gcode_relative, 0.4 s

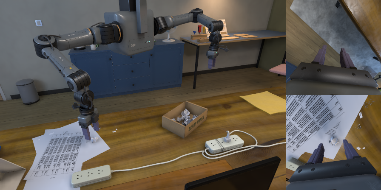R 299 -556 55, 0 0 -100, -43 90 0, 63. L 399 433 177, 0 0 -100, 11 -99 0, 45. Base. Camera 1016 -847 624, -66 60 -45, 69 73 -4

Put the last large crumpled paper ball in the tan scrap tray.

T1 G91 G1 X1.6 Y0.9 Z-23.8 A-0.1 B0.4 C-8.3 S63.6
